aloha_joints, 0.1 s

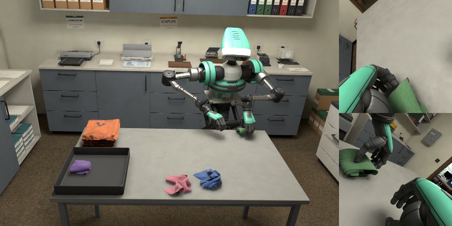R joints 18 90 -28 126 78 -17 0, 473 -236 60, 28 21 -94, 75 57 35, 26, tips 15 27 124, 21 67 125, 4 67 125, -13 68 121, -27 70 110. L joints 79 14 -78 94 45 -89 71, 502 -67 44, -17 0 -98, -98 7 17, 58, tips 15 -10 124, 21 -83 125, 4 -83 125, -13 -83 122, -28 -86 109. Torso joints 216. Base. Camera 2064 -1026 1012, -87 23 -44, 24 97 3
[1.377, 0.248, -1.355, 1.642, 0.789, -1.554, 1.237, 0.61, 0.015, -0.010, 0.124, 0.021, -0.083, 0.125, 0.004, -0.083, 0.125, -0.013, -0.083, 0.122, -0.028, -0.086, 0.109, 0.312, 1.578, -0.497, 2.194, 1.361, -0.290, 0.004, 0.27, 0.015, 0.027, 0.124, 0.021, 0.067, 0.125, 0.004, 0.067, 0.125, -0.013, 0.068, 0.121, -0.027, 0.070, 0.110, 0.216, 0.000, 0.000, 0.000]

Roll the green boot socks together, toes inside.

[1.376, 0.260, -1.371, 1.682, 0.742, -1.551, 1.268, 0.60, 0.015, -0.011, 0.125, 0.021, -0.083, 0.125, 0.004, -0.082, 0.125, -0.013, -0.084, 0.122, -0.028, -0.086, 0.109, 0.312, 1.579, -0.498, 2.195, 1.361, -0.289, 0.005, 0.27, 0.015, 0.027, 0.124, 0.021, 0.067, 0.125, 0.004, 0.067, 0.125, -0.013, 0.068, 0.121, -0.027, 0.070, 0.110, 0.216, 0.000, 0.000, 0.000]
